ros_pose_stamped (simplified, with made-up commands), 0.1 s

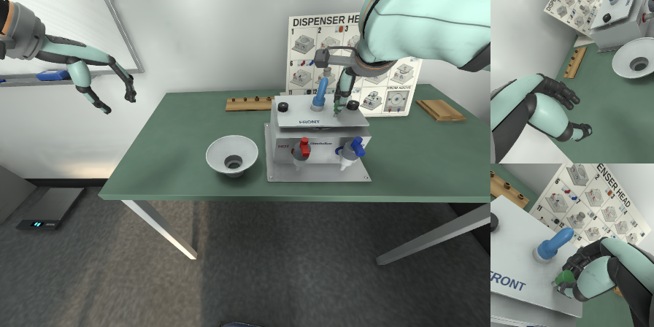R 659 -133 159, 4 -1 -100, 98 -21 4, 15, tips 12 25 104, 20 53 105, 6 54 105. L 530 311 222, -1 0 -100, -91 42 0, 34, tips 13 -16 105, 20 -62 106, 5 -63 105. Base. Camera 263 15 383, 64 14 -75, 15 -99 -5
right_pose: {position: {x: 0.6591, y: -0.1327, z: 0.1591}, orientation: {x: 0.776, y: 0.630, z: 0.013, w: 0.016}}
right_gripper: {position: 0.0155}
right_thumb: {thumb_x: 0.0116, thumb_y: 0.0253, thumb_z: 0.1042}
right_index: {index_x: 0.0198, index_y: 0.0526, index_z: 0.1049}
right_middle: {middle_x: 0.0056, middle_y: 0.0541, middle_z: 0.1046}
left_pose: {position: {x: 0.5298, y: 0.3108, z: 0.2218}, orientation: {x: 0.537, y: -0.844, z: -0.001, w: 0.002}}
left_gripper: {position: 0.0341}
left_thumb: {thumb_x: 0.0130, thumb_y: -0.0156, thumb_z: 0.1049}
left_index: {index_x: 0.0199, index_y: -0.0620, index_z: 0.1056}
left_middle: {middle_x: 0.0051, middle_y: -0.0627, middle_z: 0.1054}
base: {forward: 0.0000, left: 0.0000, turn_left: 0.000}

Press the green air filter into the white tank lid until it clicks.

right_pose: {position: {x: 0.6591, y: -0.1330, z: 0.1591}, orientation: {x: 0.776, y: 0.630, z: 0.014, w: 0.015}}
right_gripper: {position: 0.0003}
right_thumb: {thumb_x: 0.0128, thumb_y: 0.0342, thumb_z: 0.1015}
right_index: {index_x: 0.0190, index_y: 0.0481, index_z: 0.1034}
right_middle: {middle_x: 0.0055, middle_y: 0.0502, middle_z: 0.1030}
left_pose: {position: {x: 0.5299, y: 0.3109, z: 0.2217}, orientation: {x: 0.537, y: -0.844, z: -0.002, w: 0.002}}
left_gripper: {position: 0.0339}
left_thumb: {thumb_x: 0.0134, thumb_y: -0.0159, thumb_z: 0.1049}
left_middle: {middle_x: 0.0050, middle_y: -0.0632, middle_z: 0.1054}
base: {forward: -0.0002, left: 0.0001, turn_left: 0.000}
